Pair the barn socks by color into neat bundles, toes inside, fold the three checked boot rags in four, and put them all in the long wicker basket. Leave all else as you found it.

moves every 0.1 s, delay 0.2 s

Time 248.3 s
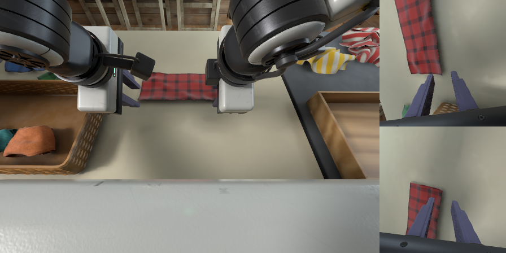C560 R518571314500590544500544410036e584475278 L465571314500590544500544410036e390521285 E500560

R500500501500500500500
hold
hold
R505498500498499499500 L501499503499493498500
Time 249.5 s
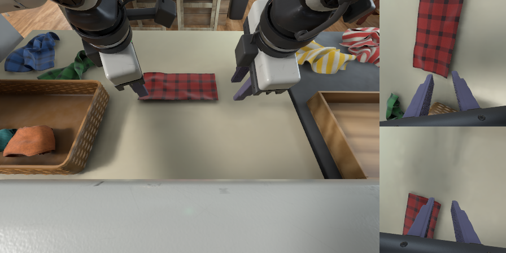C560 R533566316499594534510534407036e602479271 L469568322492594534538535414039e400516291 E500560

R526492504496497498500 L509501509496485496503e514498507
R524492503496497498500 L510503508496485496500e514500507
R521493503496497498500 L512504508497484496500
R518494504497497498500 L513505509497484496500
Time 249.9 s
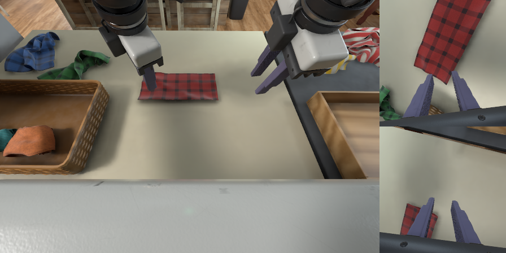C560 R544562317499596528515527405036e611484266 L473568326491596527559527424039e406515294 E500560

R515495504498496499500 L513506509497485496504
R513496504498496499500 L513506509497485497500
R512496504498497499500 L513506509497485497500
R511497504497497499500 L513507508497484496500
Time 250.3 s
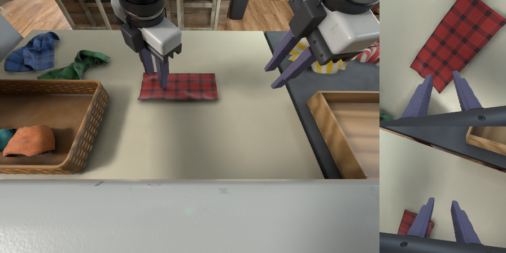C560 R551560319500597524521523405036e615487263 L479571330490598519577520439043e414516298 E500560

R508497503498497499500 L513507508497484496500
R504498502499498499500 L513507508497485496500
L513507507497485496503
L511506507497485496500
